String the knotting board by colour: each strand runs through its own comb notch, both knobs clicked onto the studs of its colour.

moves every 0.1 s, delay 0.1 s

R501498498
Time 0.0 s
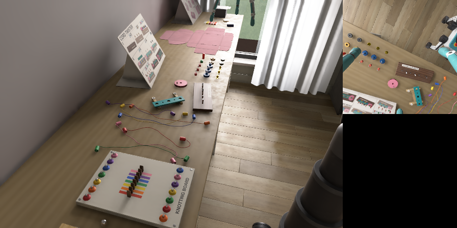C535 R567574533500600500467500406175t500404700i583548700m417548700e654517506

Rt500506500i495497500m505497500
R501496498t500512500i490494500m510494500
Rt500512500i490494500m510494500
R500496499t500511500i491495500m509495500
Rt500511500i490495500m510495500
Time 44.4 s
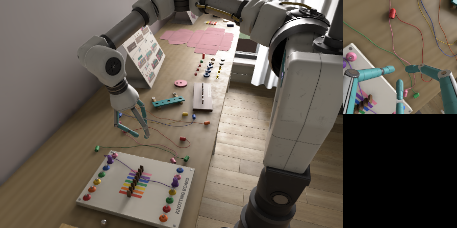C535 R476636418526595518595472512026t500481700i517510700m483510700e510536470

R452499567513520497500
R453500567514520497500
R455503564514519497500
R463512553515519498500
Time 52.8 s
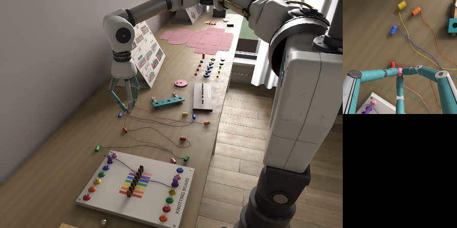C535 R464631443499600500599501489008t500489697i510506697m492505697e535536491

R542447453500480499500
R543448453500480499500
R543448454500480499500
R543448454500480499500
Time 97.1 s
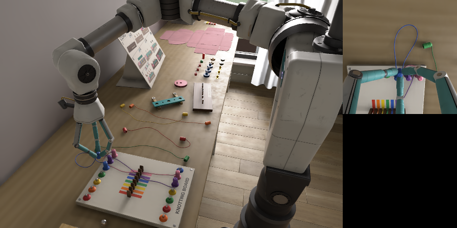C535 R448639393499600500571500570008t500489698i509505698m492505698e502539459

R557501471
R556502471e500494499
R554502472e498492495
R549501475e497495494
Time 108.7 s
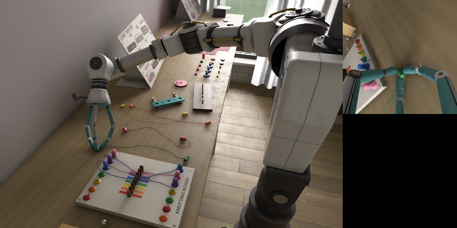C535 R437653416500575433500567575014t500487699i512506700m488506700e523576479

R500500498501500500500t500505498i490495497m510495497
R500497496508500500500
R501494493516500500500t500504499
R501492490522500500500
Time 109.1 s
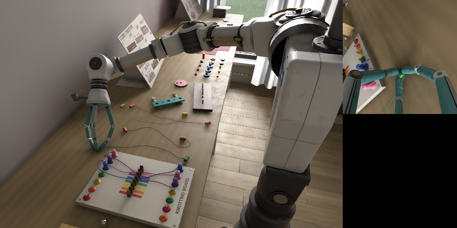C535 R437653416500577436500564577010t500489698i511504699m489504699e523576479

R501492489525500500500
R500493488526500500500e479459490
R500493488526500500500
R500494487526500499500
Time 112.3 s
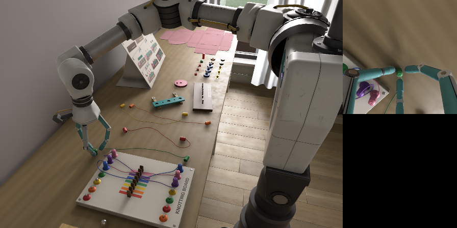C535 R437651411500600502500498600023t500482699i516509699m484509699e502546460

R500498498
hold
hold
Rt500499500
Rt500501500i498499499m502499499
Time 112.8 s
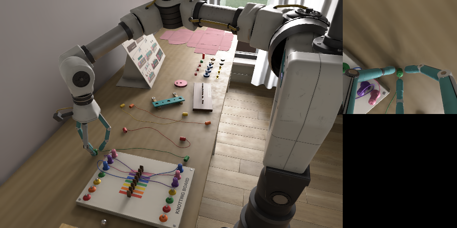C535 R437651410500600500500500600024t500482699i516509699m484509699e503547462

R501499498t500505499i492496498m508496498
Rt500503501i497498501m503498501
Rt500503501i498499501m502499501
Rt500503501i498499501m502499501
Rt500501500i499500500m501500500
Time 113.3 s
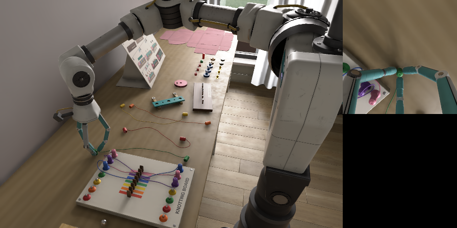C535 R437651410500600500500500600014t500486700i512507699m489506699e503547462

Rt500506498i492495497m508495497
Rt500513495i484491493m516491493
Rt500517494i479488491m521488491
Rt500516494
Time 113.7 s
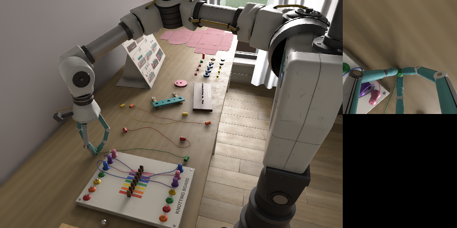C535 R437651410500600500500500600009t500489699i509505699m491505699e503547462

R501498499
R501496499500501500500
R501491499500504500500e500494500
R503485499500508500500
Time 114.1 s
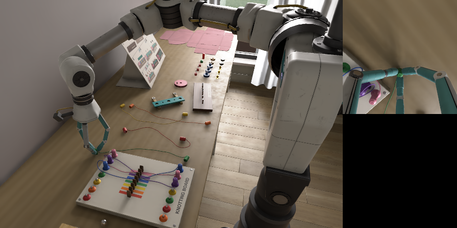C535 R437651410500600500500500600008t500489698i509505699m491505699e503547462

R509475498500511500500
R518465497500513500500
R533455496500513500500
R548450495500513500500
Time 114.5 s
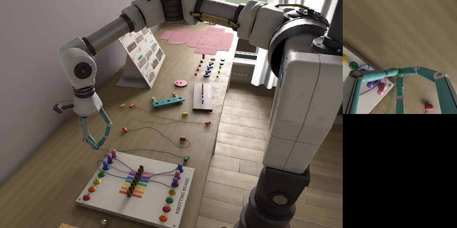C535 R440643410499600500512500599008t500489698i509505699m491505699e504542463

R559447493500513499500
R564447493500513499500e534460526
R566447493500513499500
R566448493500513499500
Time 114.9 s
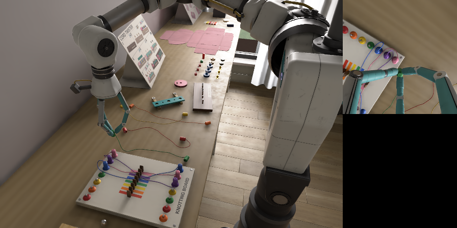C535 R458627409499600500526500597008t500489698i509505699m491505699e513530472

R567448492500513499500
R567448492500513499500
R567448492500513499500e539469515
R566448493500513499500
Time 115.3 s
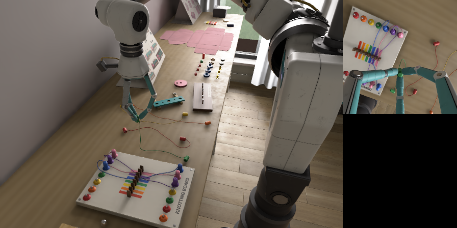C535 R479610407499600500539501592008t500489698i509505699m491505699e525519479

R566448493500513499500
R566448492500513499500
R564446493500513498500e544474509
R559443493500513498500
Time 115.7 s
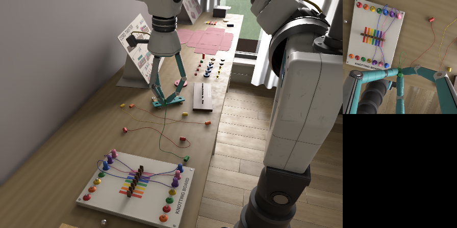C535 R500594405498600500552501585008t500489698i509505699m491505699e538509483

R546441494500513499500
R533441495500513499500
R519448497500513499500e526481498
R510457497500513499500
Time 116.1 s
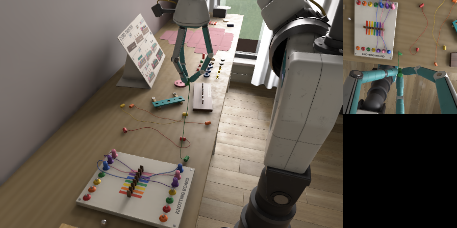C535 R514575404499600500564501577008t500489698i509505699m491505699e551501484

R504472498
hold
hold
hold
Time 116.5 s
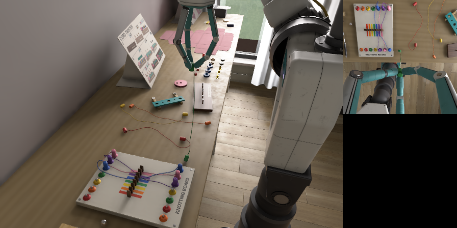C535 R516567404499600500571500570008t500489698i509505699m491505699e555496483

hold
hold
hold
R490489497
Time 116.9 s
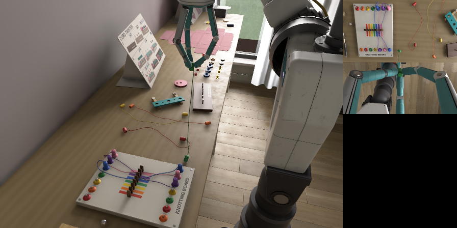C535 R516567404500600500571500570008t500489698i509505699m491505699e555496483

R480478495
R471469494
R467466493
R467465494e487488484
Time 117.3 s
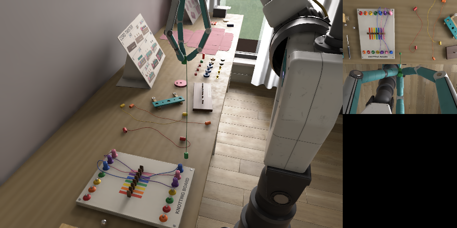C535 R509560403500600500571500570008t500489698i509505699m491505699e553494481

R465466494
R456475493
R446485491
R438494490e464498476
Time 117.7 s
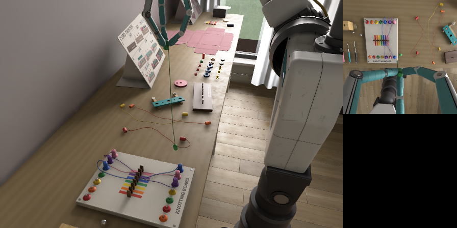C535 R497551401500600500571500570008t500489698i509505699m491505699e547490475

R434498490501501500500e462500473
R434499490e462502472
R434499490e461504471
R433500490e461506469
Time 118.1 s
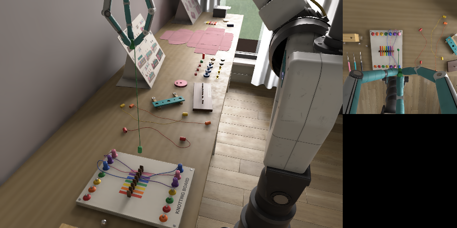C535 R476550398501600500572499570008t500489698i509505699m491505699e535490466

R433500490e462507467
R433500489
R435500490
R444506491
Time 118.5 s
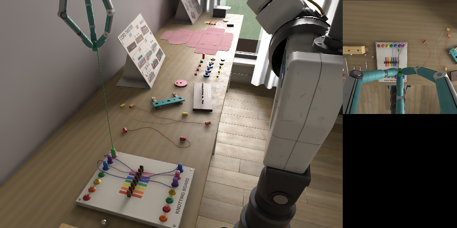C535 R454550395501600500572499570008t500489698i509505699m491505699e522491454

R454513493
R462520494
R466525494
R467529494
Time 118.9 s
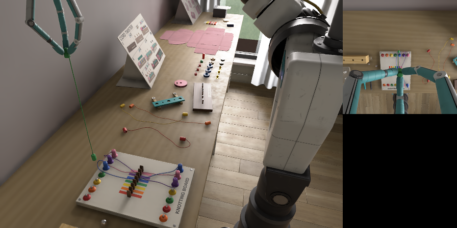C535 R439554393501600500572499570008t500489698i509505699m491505699e512496444

R468530494
R477531496
R486531497
R489534500
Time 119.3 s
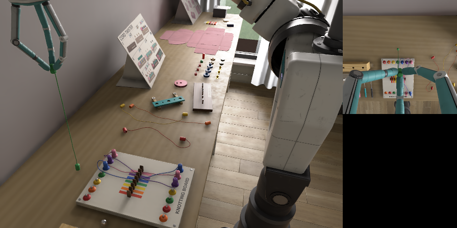C535 R430564392501600500572499570008t500489698i509505699m491505699e505503439

R486538502
R480546504
R477553504e484528494
R478558501e483532493
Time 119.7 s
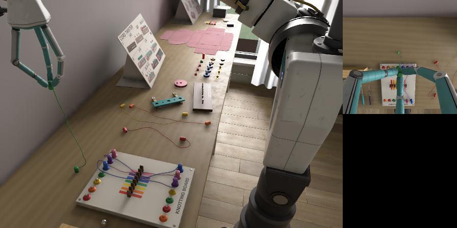C535 R424577393500600500572499570008t500489698i509505699m491505699e501509439

R482561498501500501500e484532493
R488563493e485533494
R494563489
R503563485
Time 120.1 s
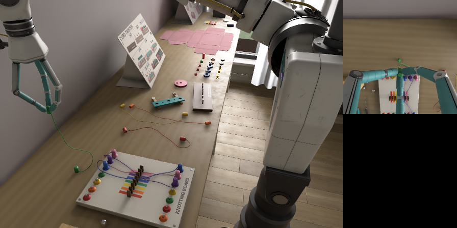C535 R419597392500600501572499570008t500489698i509505699m491505699e496519437

R511561483
R521558483
R531554484501500500500
R541548487
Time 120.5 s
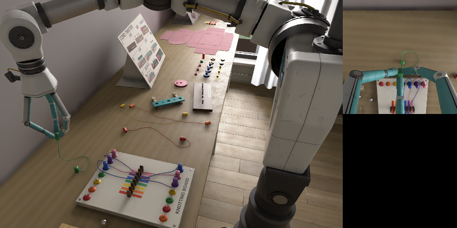C535 R422617388500600501572499570008t500489698i509505699m491505699e494527437

R549543490
R552539492e508502521
R553538493
R545535493
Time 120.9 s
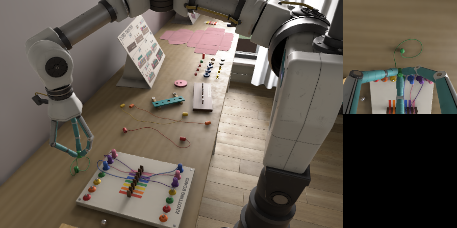C535 R437631385500600502572499570008t500489698i509505699m491505699e496529443

R536532494500500499500
R523525496
R514518497
hold
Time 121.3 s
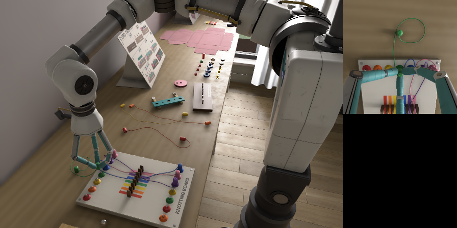C535 R448641384500600502572498570008t500489698i509505699m491505699e497531446

R504504498
hold
hold
hold
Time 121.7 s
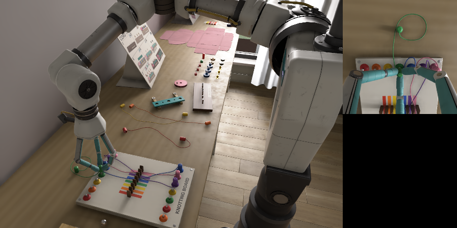C535 R449643384500600502572498570008t500489698i509505699m491505699e496532447

R500501499t500518493i477486489m523486489
R500502499t500522491i472483486m528483486
R500503499i471483485m529483485
R501504499t500522491
R501504499
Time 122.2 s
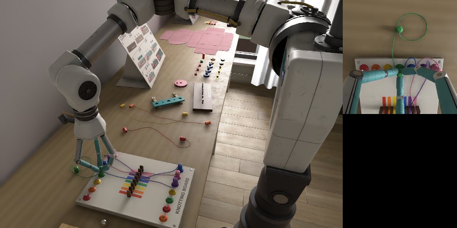C535 R449644384500600502572498570007t500490698i509505699m492505699e496532446

R501505499
R501507499
R501509499
R501511500
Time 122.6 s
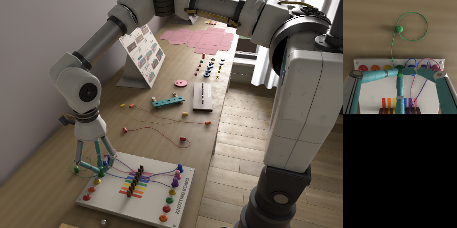C535 R449645384500600502572498570007t500490698i509505698m492505699e496533446

R502512500
R502513500
R502513500
R502514500
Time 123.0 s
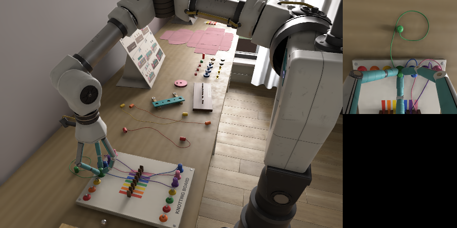C535 R449647384500600502572499570007t500490698i509505698m492505698e496534446

R502513500
R502509500
R501504499
R501500499
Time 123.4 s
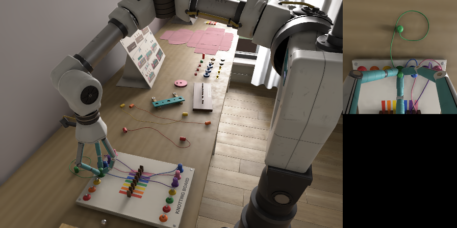C535 R449647384500600502572499570007t500490698i509505698m492505698e496535446

R501497499
hold
hold
hold
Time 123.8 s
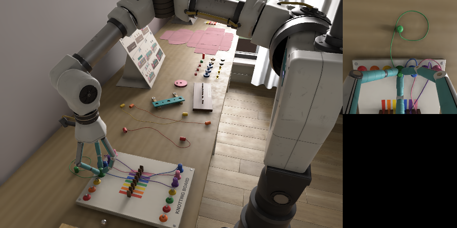C535 R449646384501600502572498570007t500490698i509505698m492505698e496535446

hold
Rt500516494i478488490m521488490
Rt500503499i493496497m506496497
Rt500495501i504502501m495502501
Rt500494501i505503501m494503501
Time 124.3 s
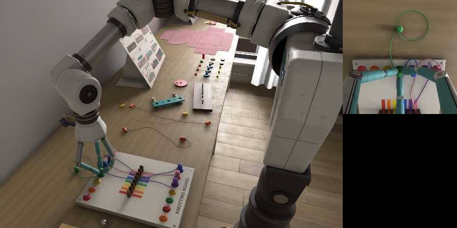C535 R449646384501600502572498570009t500488698i510505699m491505698e496534446

Rt500495501i505504501m494504501
Rt500498501i503502501m497502501
Ri501500500
R500498499i499500500
R500495499
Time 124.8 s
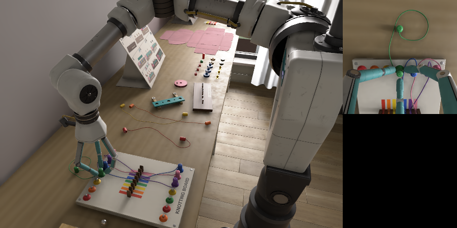C535 R449646384501600502572498570022t500483700i515508700m485509700e496534446

R500491499t500498500i502501500m498501500
R498486499
R494483501t500498500
R483482504
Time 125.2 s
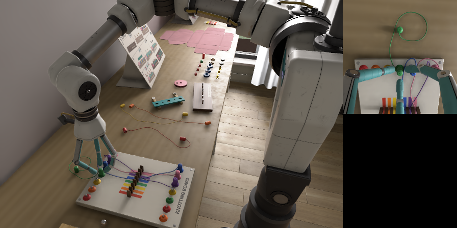C535 R448643384500600502571498570025t500481700i516509700m484510700e496533447

R471484508499500500500
R458490512
R452498515e492514487
R456507514e491520486
